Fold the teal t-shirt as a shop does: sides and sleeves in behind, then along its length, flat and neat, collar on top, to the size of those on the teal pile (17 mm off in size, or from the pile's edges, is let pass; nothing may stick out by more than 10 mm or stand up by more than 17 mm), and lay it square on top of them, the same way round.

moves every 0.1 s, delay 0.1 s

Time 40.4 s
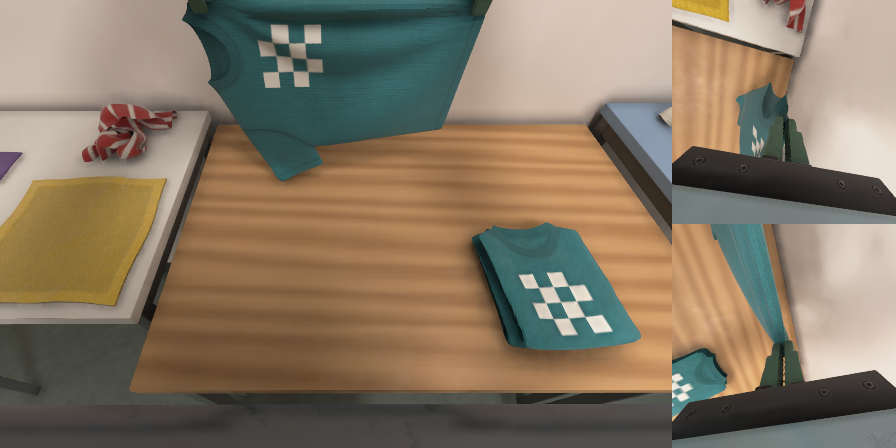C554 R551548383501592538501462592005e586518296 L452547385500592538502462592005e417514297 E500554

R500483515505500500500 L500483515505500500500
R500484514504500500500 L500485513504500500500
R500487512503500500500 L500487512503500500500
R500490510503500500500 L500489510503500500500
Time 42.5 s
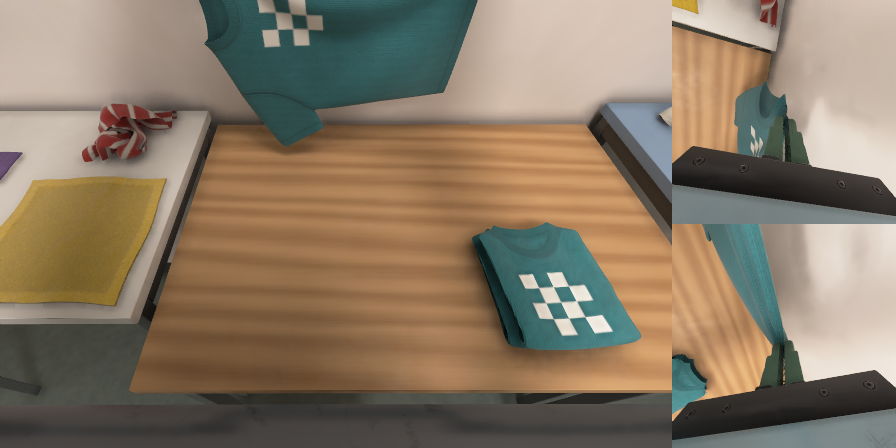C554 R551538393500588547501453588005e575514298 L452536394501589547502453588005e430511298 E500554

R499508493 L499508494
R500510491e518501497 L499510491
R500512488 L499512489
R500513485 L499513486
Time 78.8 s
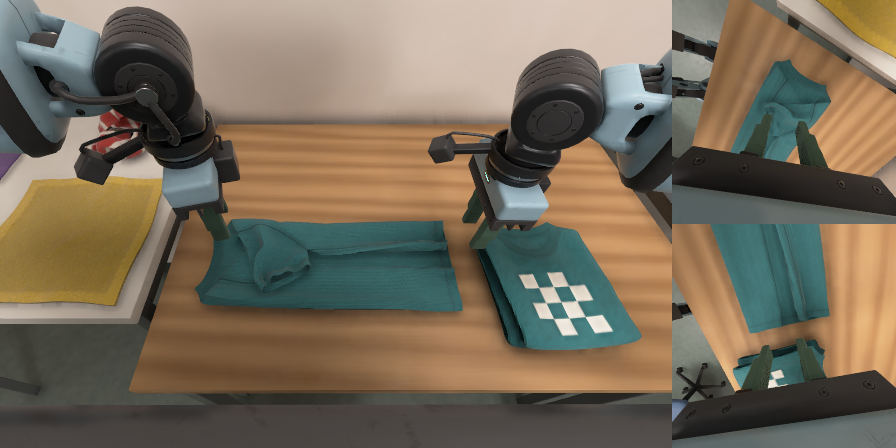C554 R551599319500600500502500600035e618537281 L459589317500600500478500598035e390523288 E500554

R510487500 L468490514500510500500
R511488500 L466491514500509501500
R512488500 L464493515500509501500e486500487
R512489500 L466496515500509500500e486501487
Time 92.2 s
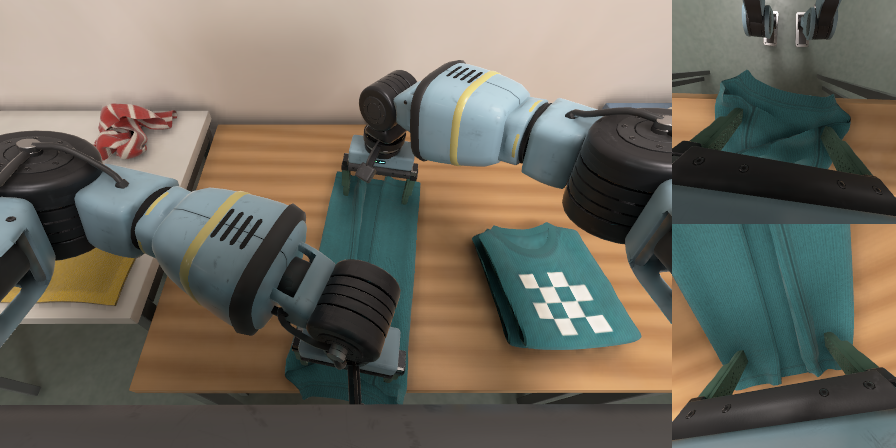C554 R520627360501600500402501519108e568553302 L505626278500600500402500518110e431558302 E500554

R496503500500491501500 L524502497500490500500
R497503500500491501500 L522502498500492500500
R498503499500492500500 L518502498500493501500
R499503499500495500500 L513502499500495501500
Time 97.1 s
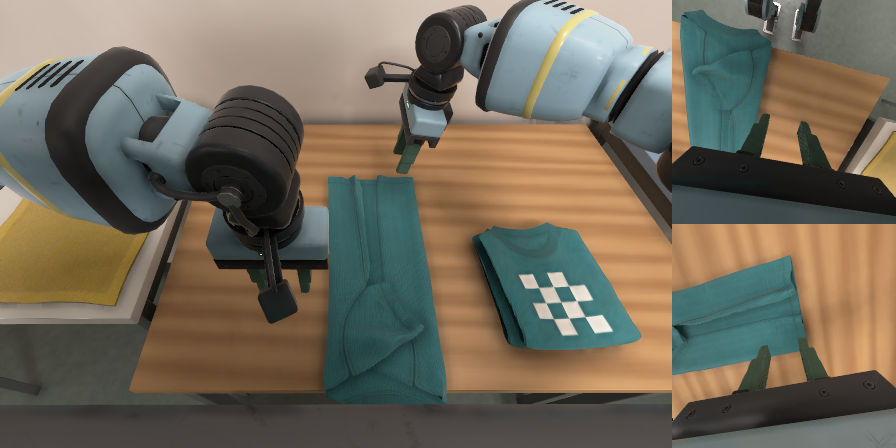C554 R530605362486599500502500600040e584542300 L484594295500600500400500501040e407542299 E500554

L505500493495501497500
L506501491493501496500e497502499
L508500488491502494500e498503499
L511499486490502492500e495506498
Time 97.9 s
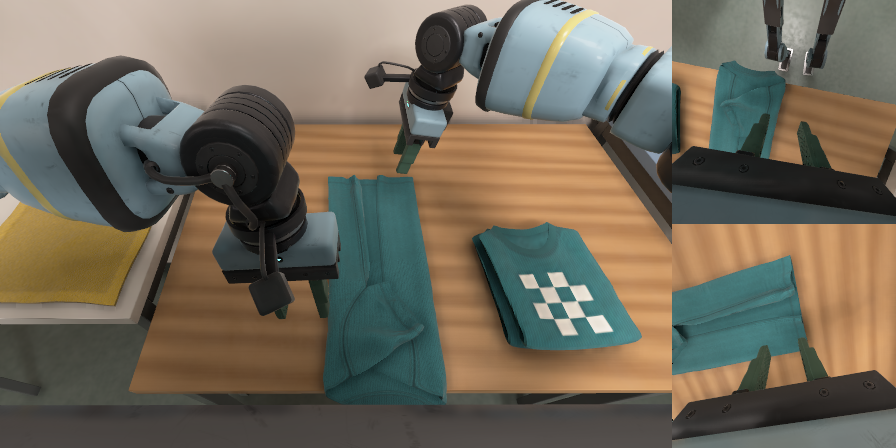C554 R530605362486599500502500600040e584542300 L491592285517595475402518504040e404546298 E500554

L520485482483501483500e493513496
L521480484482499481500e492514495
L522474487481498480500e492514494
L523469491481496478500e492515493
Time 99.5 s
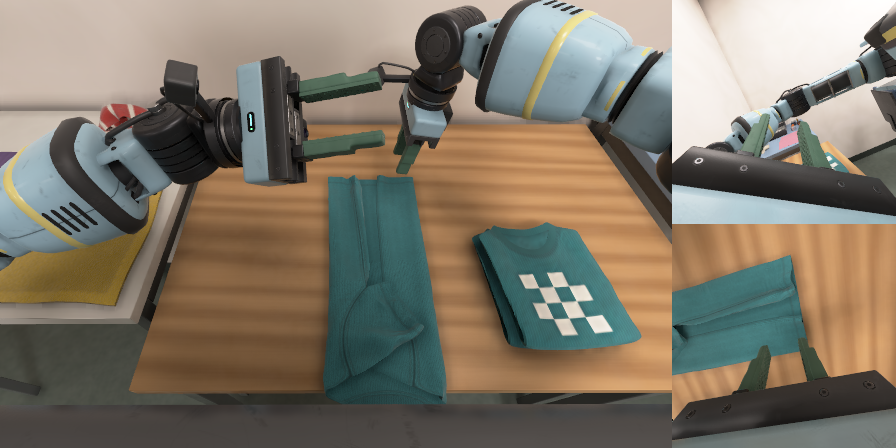C554 R530606362486599500502500600040e583542300 L508542318595470493512557419040e390572283 E500554

L468523577481469499500e494509491
L471533575482470505500e498503497
L477540568483473512500
L482544559484477518500
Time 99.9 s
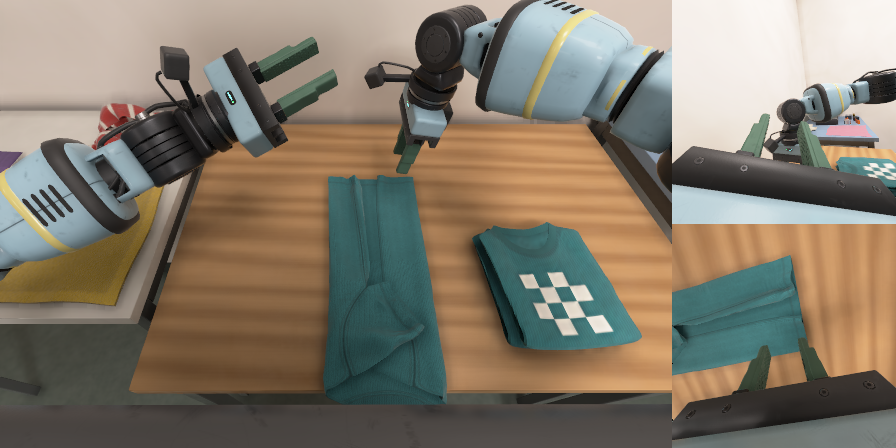C554 R530605362486599500502500600040e584542300 L495550351586473543550533420040e388575279 E500554

L486545548486481522500e508488512
L486545540487485525500e510488514
L486546531486489527500e510486514
L484543522485492526500e510484513
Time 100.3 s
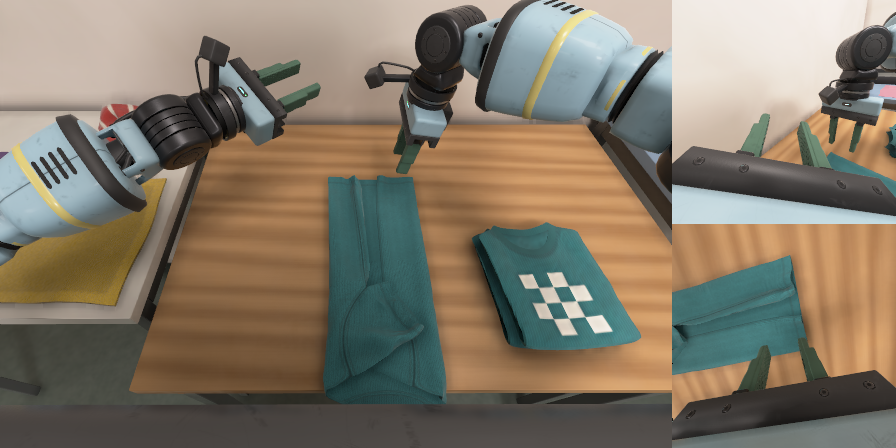C554 R530605362486599500502500600040e584542300 L488570373572510568562535429040e391570284 E500554

L482540513485495526500e509483512
L481538506485498525500e509483512
L480534500484500524500e508483511
L481528495484502523500e509482510
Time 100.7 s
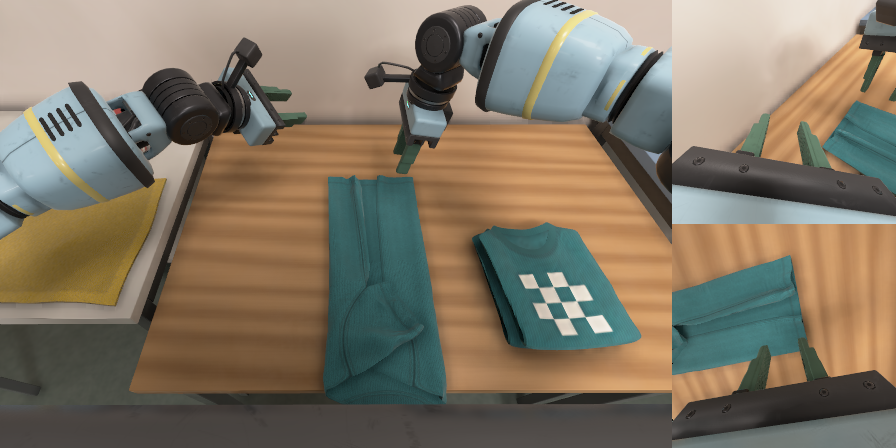C554 R530605362486599500502500600040e583542300 L481588380555550567552542426040e395564289 E500554

L481524490484505521500
L481518487484506519500
L482515484484507517500
L483510483485507515500
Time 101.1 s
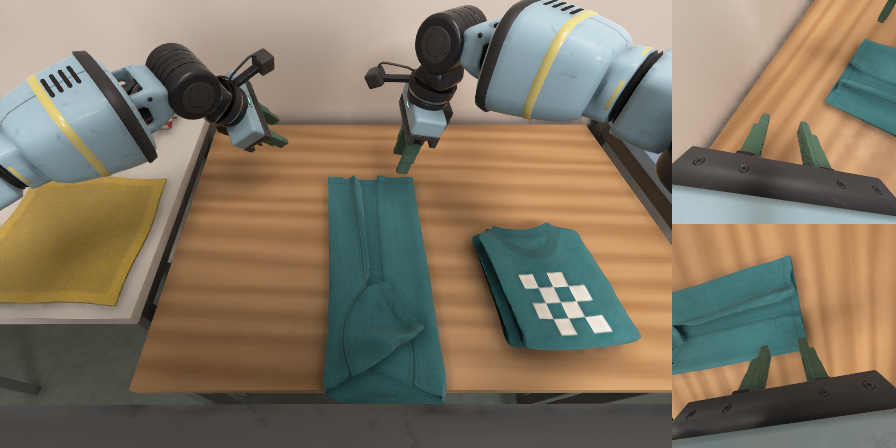C554 R530605362486599500502500600040e583542300 L474598377540576551537538415040e398557293 E500554

L484506482486508513500e506485506
L486503482487508511500e506484506
L488500483488508510500e506487505
L489498484488508508500e506489504
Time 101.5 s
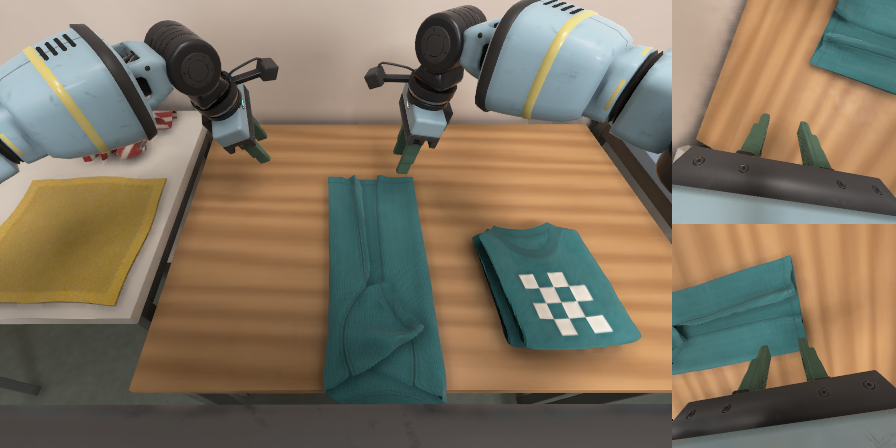C554 R530605362486599500502500600040e583542300 L466602368526593527517523404040e401550295 E500554

L490497485489507506500e505490503
L491495487491506505500e504491502
L493496488492505504500e504493503
L495496491493504503500
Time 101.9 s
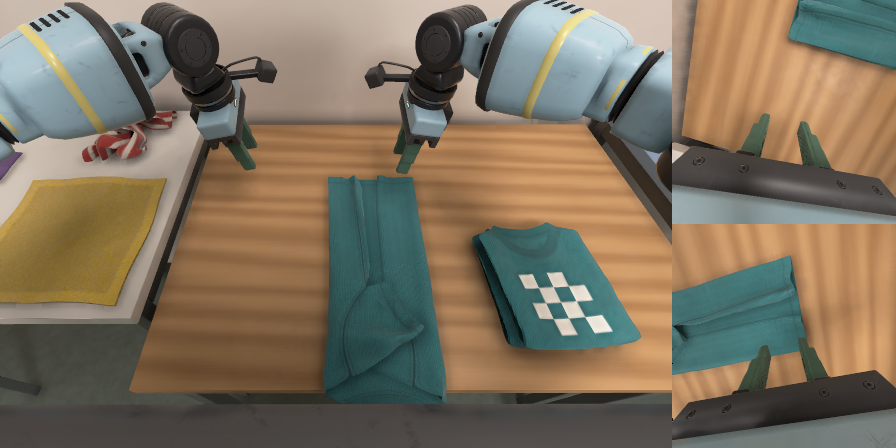C554 R530605362486599500502500600040e583542300 L462601362519598511506510401040e403546297 E500554

L496496493495504503500
L497497495497503502500
L498499497
L499500499499500500500
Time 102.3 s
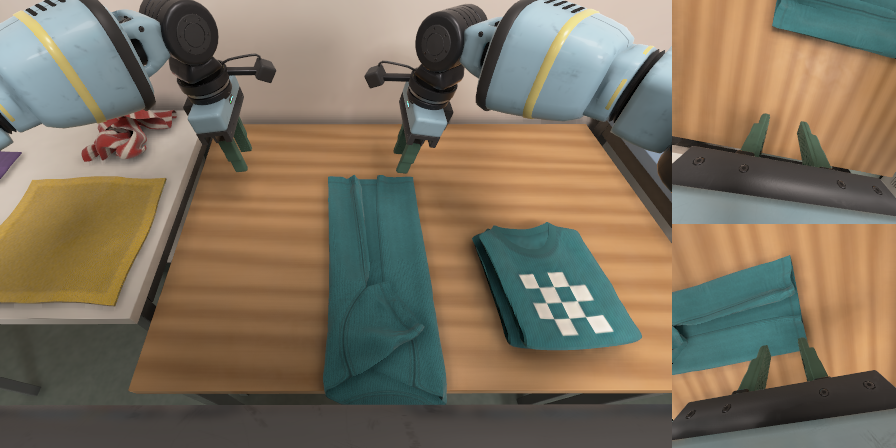C554 R530605362486599500502500600040e584542300 L460599358514599501499501400040e404544297 E500554

hold
hold
hold
B500498499
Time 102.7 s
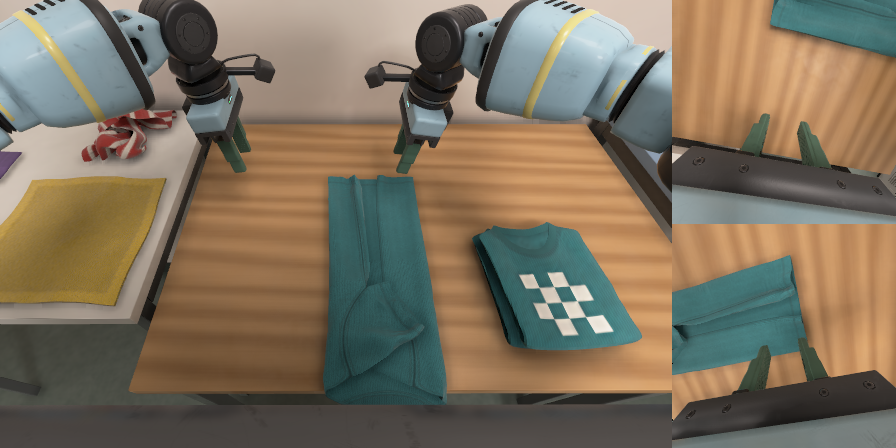C554 R530605362486599500502500600040e584542300 L459599358514599500499500400040e404544297 E500554

B500492499
B500484500
B500476501
B500472500
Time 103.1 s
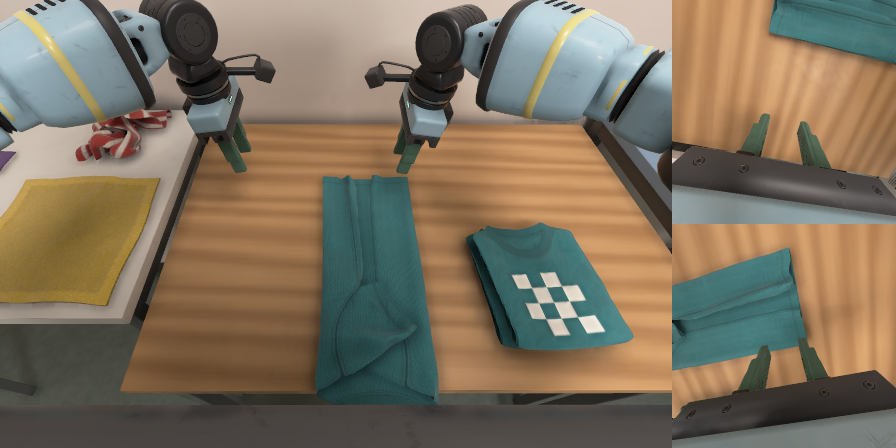C554 R530605362487599500502500600040e583542300 L460599358514599500499500400040e403544297 E500554

B500472500
B500475500
B500481500
B500491500
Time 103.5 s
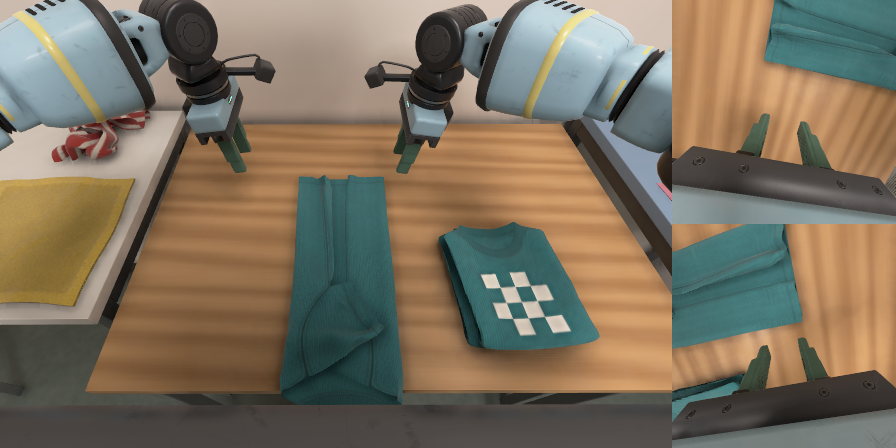C554 R529605362486599500502500600040e582542300 L459599358514599500499500400040e402544297 E500554

hold
hold
R498501500 L501502501 B500500500
R499504501 L506504502
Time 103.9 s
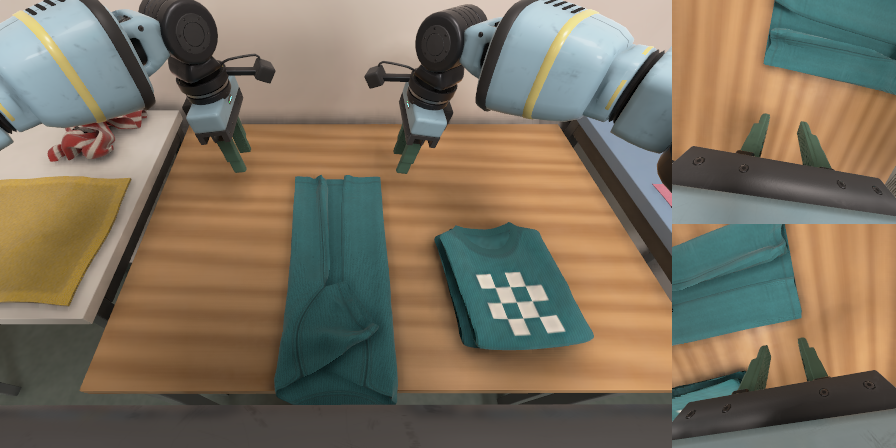C554 R530605362486599500502500600040e584542300 L460599358514599500499500400040e405544297 E500554

R498507502 L512508503
R494509502 L514512504
R491510503 L515516505
R491512503 L518517505
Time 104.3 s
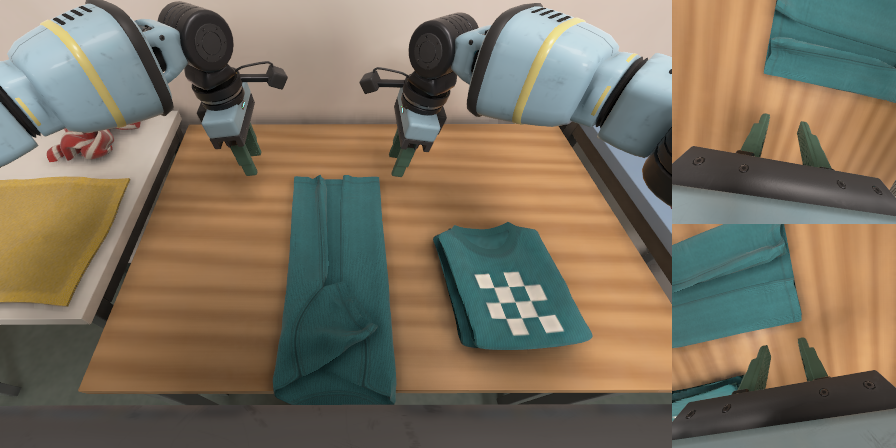C554 R527608363486599500502500600040e582543301 L464603360514599500499500400040e408546299 E500554

R491513503 L520517506
R491513503 L520518506
R491512503 L519518506
R491513503 L519518506
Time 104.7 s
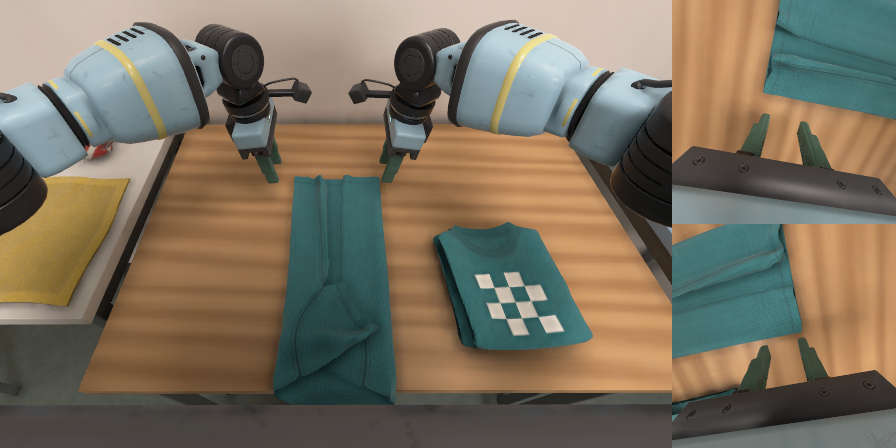C554 R524613364486599500502500600040e576547302 L472609362514599500499500400040e416550301 E500554

R491513503 L519517506
R491512503 L519516506
R491512503 L517515506
R493510502 L515513505
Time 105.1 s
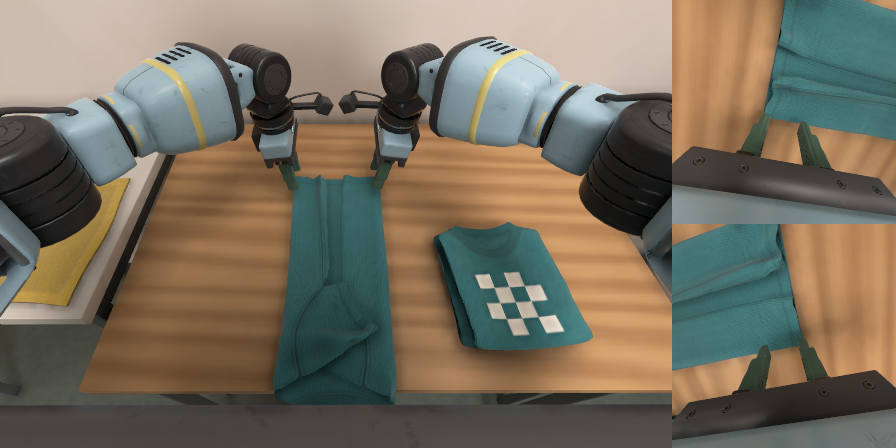C554 R520619365486599500502500600040e571550302 L481618365514599499499500400040e427554302 E500554

R495507502 L511509503
R497504501 L507506502
L503503501
R500501500
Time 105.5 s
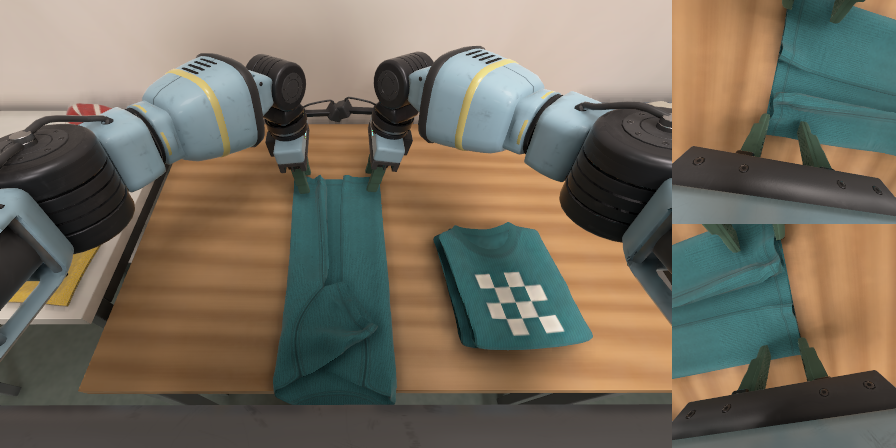C554 R518622366486599500502500600040e567552302 L485621366514599500499500400040e435556302 E500554

hold
hold
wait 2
R499499500 L499500500
hold
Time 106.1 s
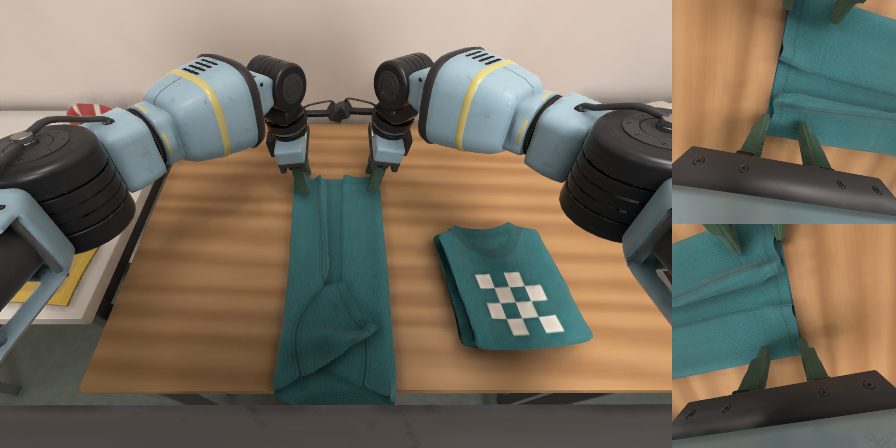C554 R518622366486599500502500600040e567552302 L485621366514599500499500400040e435556302 E500554

R499500501
hold
hold
hold
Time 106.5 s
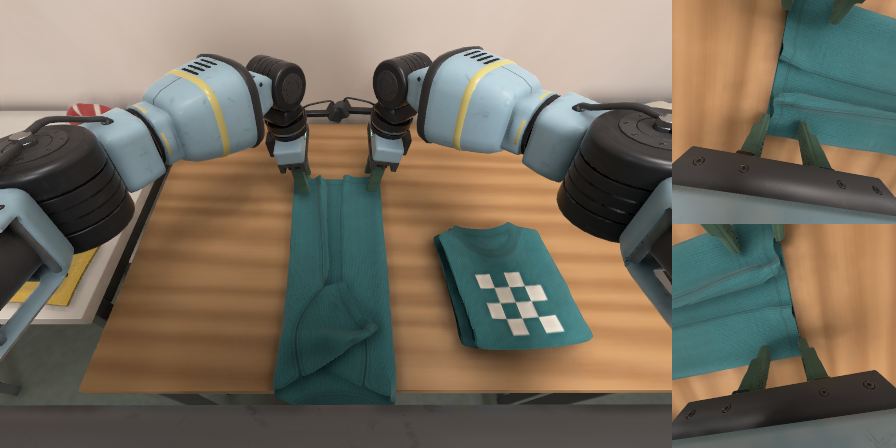C554 R517622366486599500502500600040e566553302 L485621366514599500499500400040e435556302 E500554

R500501500 L500502500
R500503499 L500503500
R500506499 L500506500
R500507499 L500507500
R500508499 L500508500
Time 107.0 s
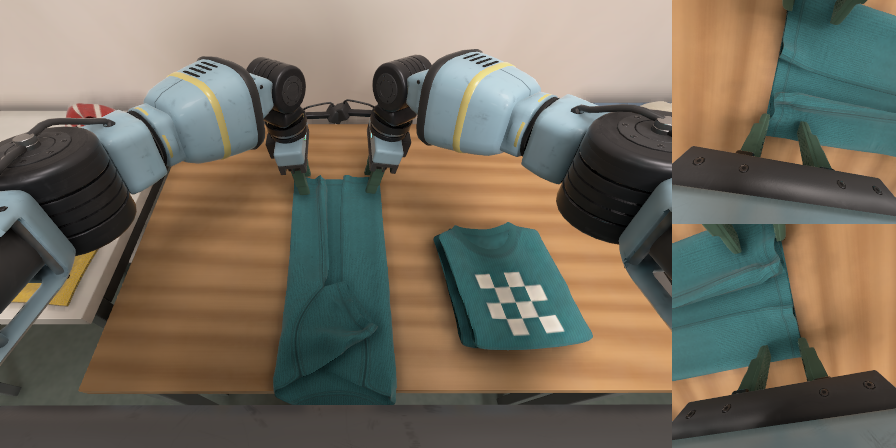C554 R517623366486599500502500600040e567553302 L485623366514599500499500400040e435557302 E500554

R500508499 L500507500
R500507499 L500506500
R500504500 L500506500
hold
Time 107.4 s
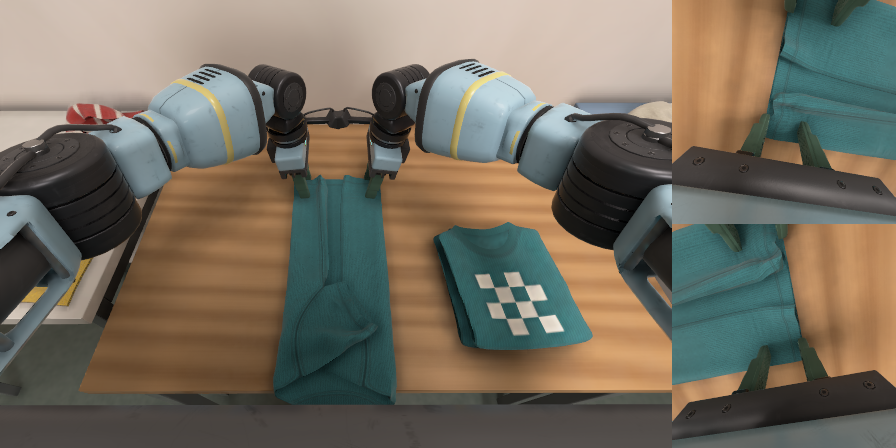C554 R517627365486599500502500600040e566555302 L485625366514599500499500400040e436558302 E500554

R500502501
hold
hold
R500502499 L500504499500501500497
R500502498500500500496 L500503498500501500505
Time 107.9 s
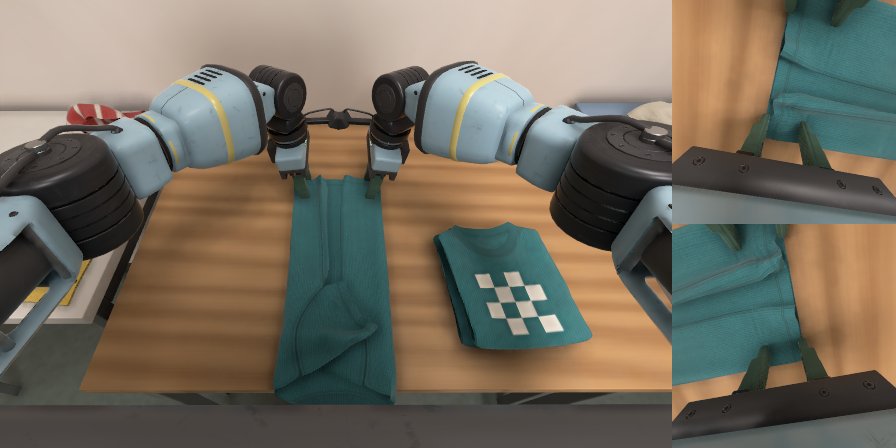C554 R517627365486599500502500600040e566555302 L485625366514599500499500400040e436559302 E500554

R500502498 L500503497
R500502498500500500496 L500503497499500500496
R500502497 L500503497e498498500
R501502498499500500496e502497500 L500503497500500500496
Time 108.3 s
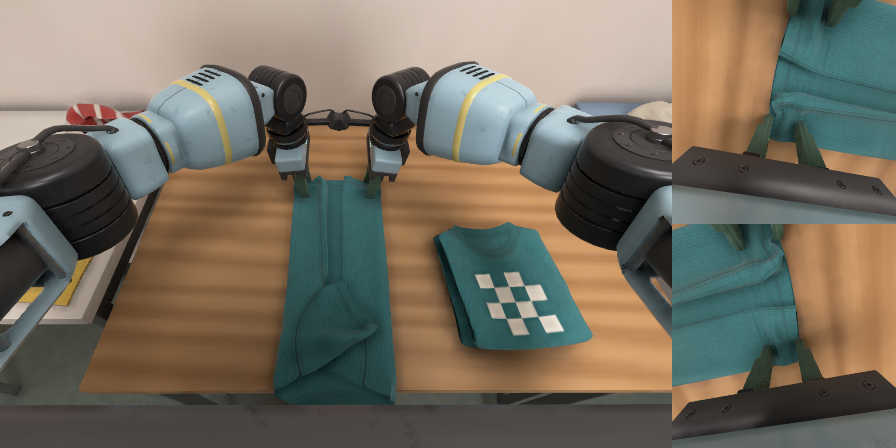C554 R517627365486599501502500600032e567555302 L485625365514599500498501400031e435559302 E500554

R500502498 L500503497
R500502497500500500496 L499503497499499500496
R500502497 L499503497
R501502498499500500496 L500503497499500500496
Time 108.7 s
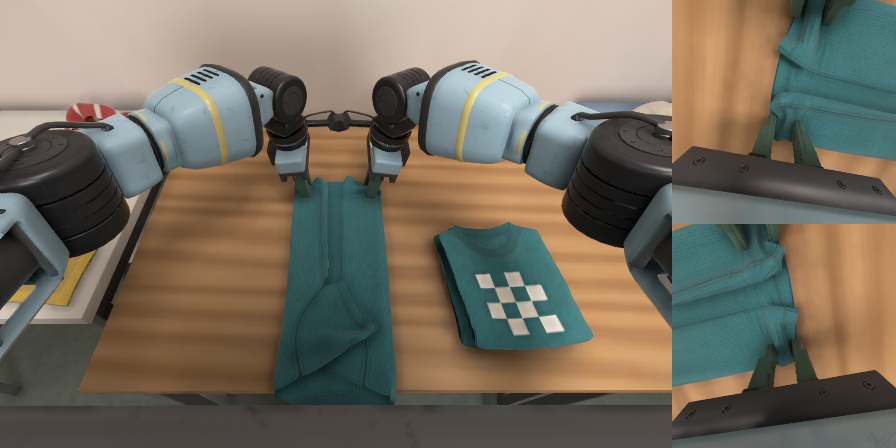C554 R517627364486599501502499600024e569554302 L485625364514599500499501400024e433558302 E500554

R500502497 L500503497
R500502497500500500496 L500503497500500500496
R501502497 L500503497
R501502498500500499496 L500503497499500500496
